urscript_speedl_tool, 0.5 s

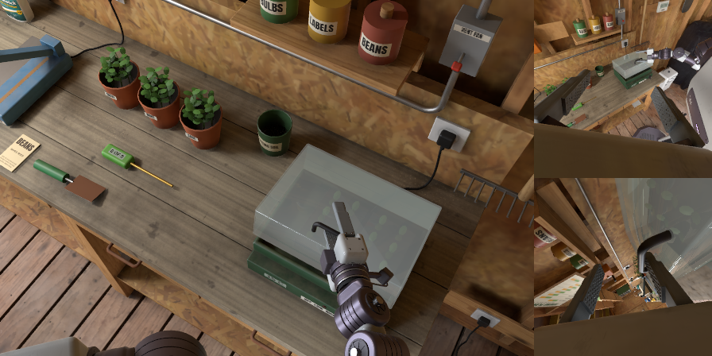R 121 964 491, -12 29 95, -16 94 -31, 67. L -476 609 332, 83 38 41, 34 25 -91, 104. Camera 1237, -1 85 52, 100 1 0

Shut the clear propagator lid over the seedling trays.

speedl(in_tool([-0.012, 0.047, -0.015, 0.15, 0.00, -0.11]), a=5) # right
rq_move(91) # right
speedl(in_tool([0.000, 0.000, 0.000, 0.00, 0.00, 0.00]), a=5) # left
rq_move(0) # left
